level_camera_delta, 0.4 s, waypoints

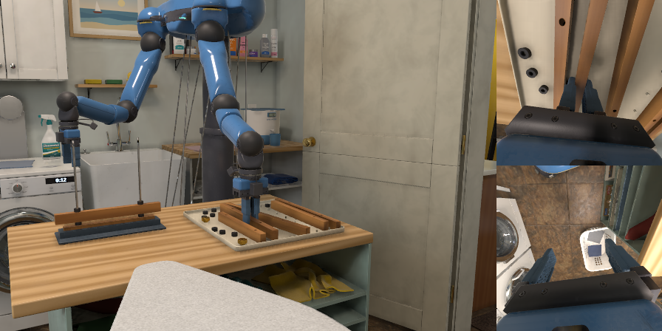R -663 254 1671, 0 100 0, 62 0 -79, 94. L 6 368 1295, 0 100 -1, 88 0 47, 17. Base. Camera 1245, 0 16 99, 100 0 0

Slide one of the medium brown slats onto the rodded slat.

R500500500 L475437492501512500483 B500500500
